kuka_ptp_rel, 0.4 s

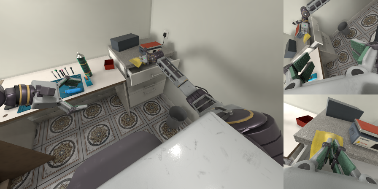R joints 36 42 -17 80 -138 43 5, 820 -462 922, 89 4 -44, 4 -100 0, 4. L joints 44 50 -34 129 88 -69 135, 477 49 1029, 22 -76 -62, -90 10 -44, 112. Torso joints 255. Camera 95 -41 1340, 59 -34 -73, -50 -87 0

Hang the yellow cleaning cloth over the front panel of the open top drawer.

R: PTP_REL {A1 -9.70, A2 6.68, A3 4.17, A4 12.67, A5 -0.92, A6 7.86, A7 8.54}
R: GRIP(0.0)
L: PTP_REL {A1 0.09, A2 -0.11, A3 -0.07, A4 -0.15, A5 0.00, A6 -0.06, A7 -0.03}
